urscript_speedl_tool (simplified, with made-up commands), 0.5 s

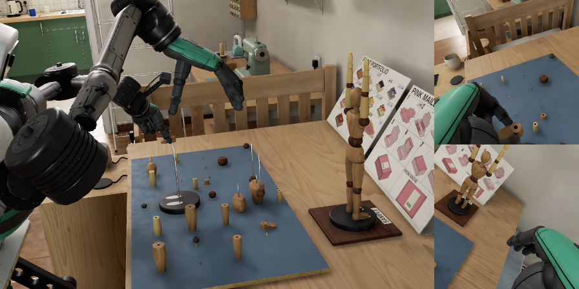R -42 257 875, 0 100 -1, 99 0 16, 96, tips 15 -12 123, 21 106 124, 4 106 125, -13 107 122, -28 104 102. L -170 463 1285, 41 91 9, 18 1 -98, 4, tips 15 -33 124, 16 -60 125, 7 -45 63, -10 -43 56, -22 -42 51. Base. Camera 679, -3 36 93, 100 7 0

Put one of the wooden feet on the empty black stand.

right: speedl(in_tool([0.000, 0.000, 0.000, 0.00, 0.00, 0.00]), a=5)
right: rq_move(0)
right: set_thumb([0.000, 0.000, 0.000])
right: set_index([0.000, 0.000, 0.000])
right: set_middle([0.000, 0.000, 0.000])
right: set_ring([0.000, 0.000, 0.000])
right: set_little([0.000, 0.000, 0.000])
left: speedl(in_tool([-0.041, 0.002, 0.088, 0.00, 0.00, 0.00]), a=5)
left: rq_move(255)
left: set_thumb([0.002, 0.001, 0.002])
left: set_index([0.000, 0.000, 0.000])
left: set_middle([0.000, 0.000, 0.000])
left: set_ring([0.000, 0.000, 0.000])
left: set_little([0.000, 0.000, 0.000])
set_base([0.000, 0.000, 0.000])
